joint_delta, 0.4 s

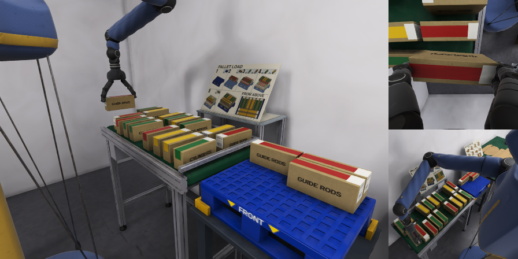R joints 84 10 -107 94 -72 -8 25, 689 104 180, 1 0 -100, -86 52 -1, 152, tips 0 -99 172, 15 98 173, -15 98 173. Torso joints 920. Base. Camera -343 -879 372, 87 39 -30, 41 -91 -2

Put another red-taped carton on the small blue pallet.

R549591458621525508614500t500532510i500476509m500476509
